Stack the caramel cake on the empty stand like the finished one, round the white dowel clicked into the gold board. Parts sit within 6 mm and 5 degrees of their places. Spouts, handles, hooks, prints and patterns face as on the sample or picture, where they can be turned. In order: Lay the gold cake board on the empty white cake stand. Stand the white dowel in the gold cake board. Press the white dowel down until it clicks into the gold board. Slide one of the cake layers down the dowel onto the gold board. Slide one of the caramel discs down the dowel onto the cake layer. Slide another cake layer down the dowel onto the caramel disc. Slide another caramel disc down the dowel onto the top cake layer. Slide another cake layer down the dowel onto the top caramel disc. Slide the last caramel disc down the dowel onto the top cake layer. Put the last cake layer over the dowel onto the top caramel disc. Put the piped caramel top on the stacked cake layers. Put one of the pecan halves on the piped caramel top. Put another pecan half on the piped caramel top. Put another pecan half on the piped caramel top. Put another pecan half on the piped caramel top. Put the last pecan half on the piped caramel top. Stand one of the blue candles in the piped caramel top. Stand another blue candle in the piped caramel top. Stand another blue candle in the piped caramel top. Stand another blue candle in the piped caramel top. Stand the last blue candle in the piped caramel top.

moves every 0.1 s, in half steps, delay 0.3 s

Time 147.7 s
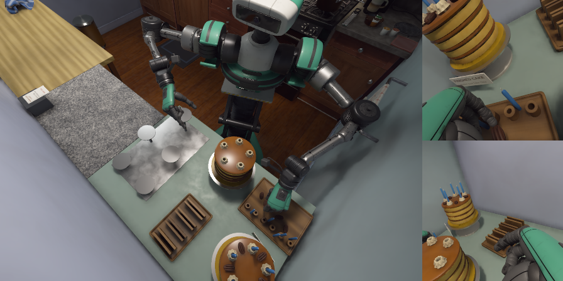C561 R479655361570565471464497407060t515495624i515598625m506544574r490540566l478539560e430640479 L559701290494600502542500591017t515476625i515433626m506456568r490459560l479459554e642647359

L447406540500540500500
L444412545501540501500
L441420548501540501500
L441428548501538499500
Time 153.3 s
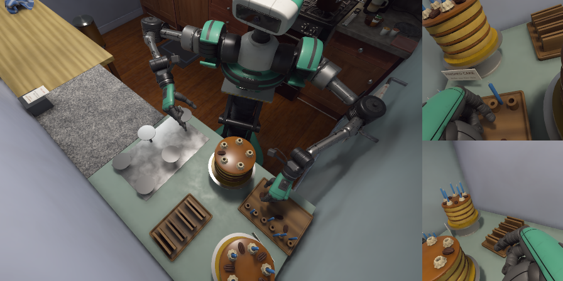C561 R479655361570565471464497407060t515495624i515598625m506544574r490540566l478539560e430641479 L559707301477597508532500595027t515482625i515424626m506457575r490460566l478461560e651650366

hold
L500508500
L501518499
L501530499
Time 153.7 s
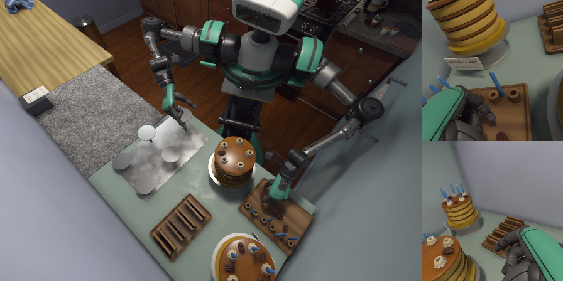C561 R479655361570565471464497407060t515495624i515598625m506544574r490540566l478539560e430641479 L560711301476597507528500596027t515482625i515424626m506457575r490460566l478461560e651651366

L500534500500498500500t500497500i500505500
L499530501t500494500i500507500
L500516500i500507500
L501506499t500495499i500507499
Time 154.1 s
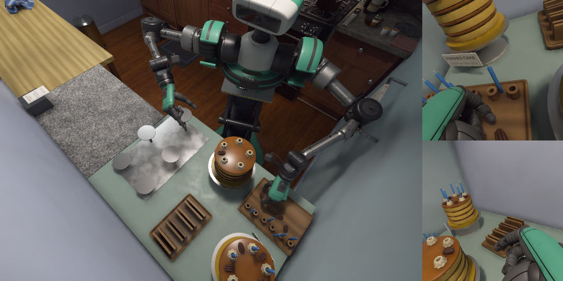C561 R479655361570565471464497407060t515495624i515598625m506544574r490540566l478539560e430641479 L560716301476597507527500596026t515481625i515425626m506457575r490460566l478461560e650653366

Lt500494499
Lt500498500i500502500
L500504500t500496499i500505499m500500499r500500499l501500499
Lt500495499i501506499m500500497r500500497l501500498
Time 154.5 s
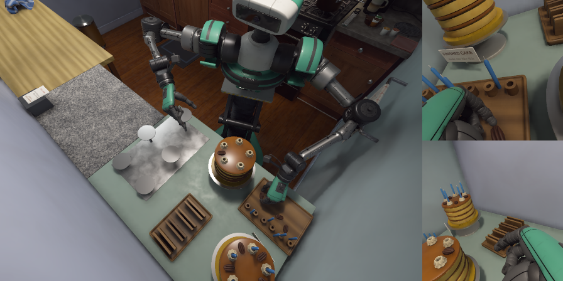C561 R479655362570565471464497407060t515495624i515598625m506544574r490540566l478539560e430641479 L560718301476597506527500596018t515478624i515432626m507457574r490460566l478461560e650654366

Lt500493499i501507499l501500497
L500498500m500500497r500500497
L501494499i500505499m500500497r500500497l500500498
L501490499
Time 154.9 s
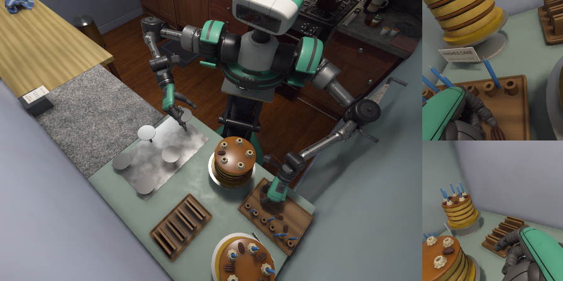C561 R479655362570565471464497407060t515495624i515598625m506544574r490540566l478539560e430641479 L560718301476597506527500596018t515478624i515434626m507457572r490460564l479461558e650654366

L500488500t500495499m500500497r500499498l500499498
L501490501
Lm500500499
Lr500499500
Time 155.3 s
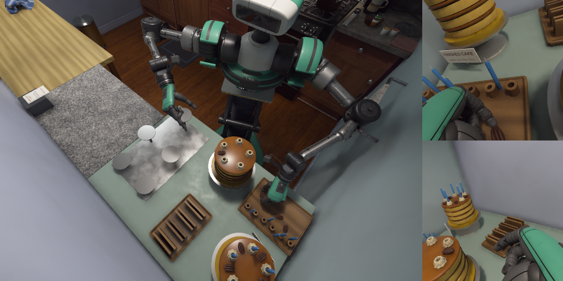C561 R479655361570565471464497407060t515495624i515598625m506544574r490540566l478539560e430641479 L560716301476597506527500596017t515477625i515434626m507456569r490460561l479460555e650654366

hold
L499498501
L499488501
L499474499500498500500e500484497
L502448496500490500500
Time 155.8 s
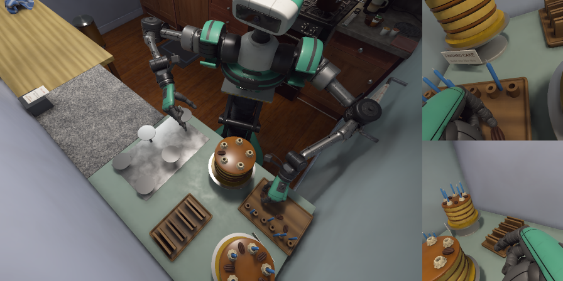C561 R479655361570565471464497407060t515495624i515598625m506544574r490540566l478539560e430641479 L560716301476597506527500596017t515477624i515434626m507456568r490459560l479459554e650653366

L503422494500480500500
L500400494500470500500
L494390497500462500500
L483386505501460499500e474464477
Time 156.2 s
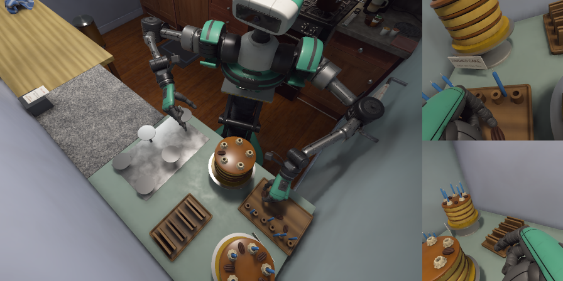C561 R479655361570565471464497407060t515495624i515598625m506544574r490540566l478539560e430641479 L560706300476597505520500598017t515477624i515434626m507456568r490459561l479459554e651650366

L472390514501460499500e463460471
L463398525500460500500
L459412532500460500500
L456428537501460499500t501494499
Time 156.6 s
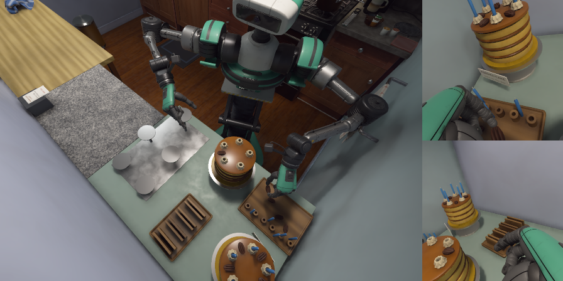C561 R479655361570565471464497407060t515495624i515598625m506544574r490540566l478539560e430641479 L558683301475597498492500600017t515477624i515434626m507456568r490459561l479459554e646643362

L456444540501458499500
L457460542501458499500r500500499
L460470542501460499500t500494499e425474476
L464480541501460499500e429462484
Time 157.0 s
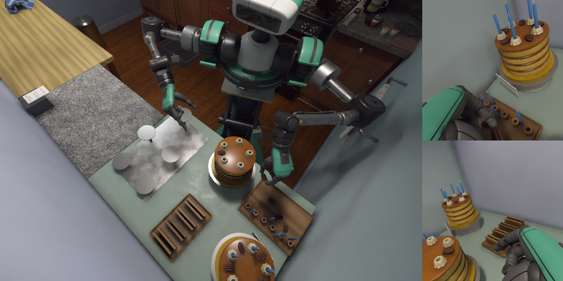C561 R479655361570565471464497407060t515495624i515598625m506544574r490540566l478539560e430641479 L549668308477597491464500593017t515477624i515434626m507456568r490459561l479459554e634637355

L465488539500460500500e432450491
L470494538499460499500e435448497
L473498535501462499500e438452500
L479500527500468500500e450462505
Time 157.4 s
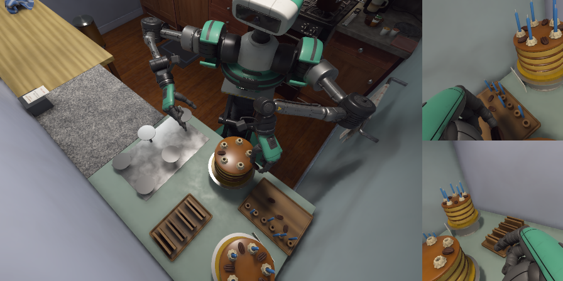C561 R479655361570565471464497407060t515495624i515598625m506544574r490540566l478539560e430641479 L541663316480597485439500579017t515477624i515434626m507456568r490459560l479459554e619629351

L488504519500478500500e467480503
L495500510500488500500e483490502
hold
hold
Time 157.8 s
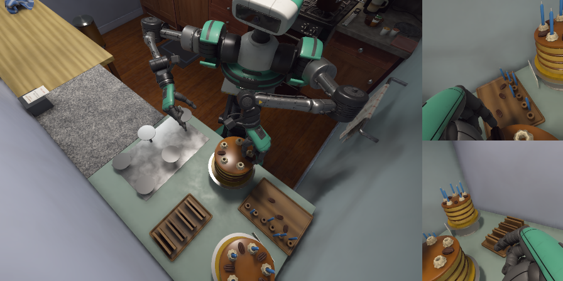C561 R479655362570565471464497407060t515495624i515598625m506544574r490540566l478539560e430641479 L537663322485597480422501563017t515477624i515434626m507456568r490459560l479459554e609622351

hold
L500506500
L500512497e503490503
L502520496e500490503
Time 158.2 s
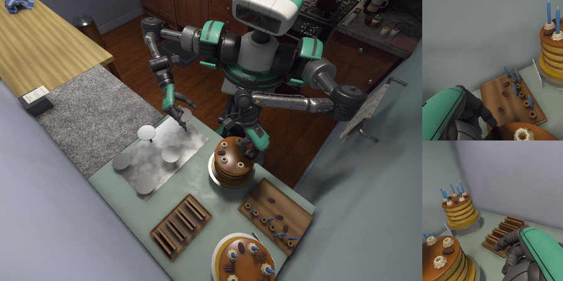C561 R479655361570565471464497407060t515495624i515598625m506544574r490540566l478539560e430641479 L537663322485597480421500561017t515477624i515434626m507456568r490459560l479459554e608621352

L501522499t500496499i500504499r500500501e503490503
L500522500t500499500i500501500r500500501e499496501
L500514500t500501500i500499500r500500499e500490503
L500508500t500501500i500499500r500500499e496496501
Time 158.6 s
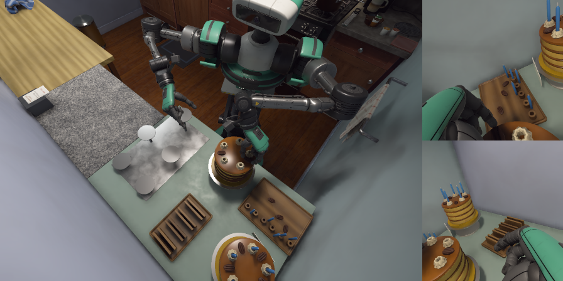C561 R479655361570565471464497407060t515495624i515598625m506544574r490540566l478539560e430641479 L537667321485597480421500561017t515477624i515434626m507456568r490459560l479459554e608620352

Lt500502500i500498500
Lt500502500i500498500
Lt500506500i500493500m500500501r500500501l500500501
Lt500504500i500492500m500500502r500500502l500500502
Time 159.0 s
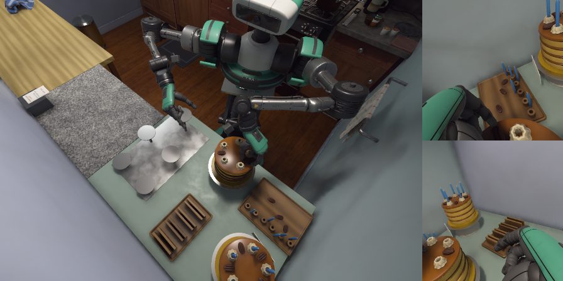C561 R479656362570565471464497407060t515495624i515598625m506544574r490540566l478539560e430641479 L537669321485597480421500561020t515479625i515432626m507456568r490459560l479459554e608619352

Lt500502500i500494500m500501503r500500503
Lt500499500m500500505r499499503l500500502
L501494501r500500502
L500482500i500501500r500500502l500500502e500482506
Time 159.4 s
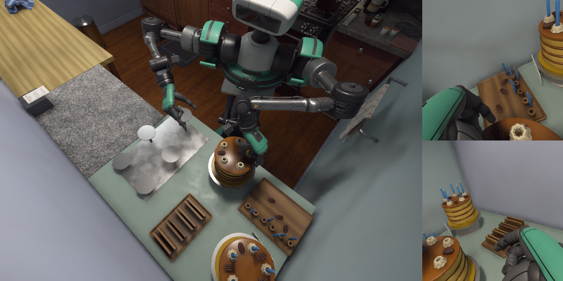C561 R479655361570565471464497407060t515495624i515598625m506544574r490540566l478539560e430641479 L537669321485597480421500561028t515483625i515424626m507457570r490459562l478460556e608619352

L506472495501498499500e505474509
L519468483503494500500r500500502e508468512
L531480469504490499500r500501501l500501501e515468513
L537500461504488499500r500501501e513466515
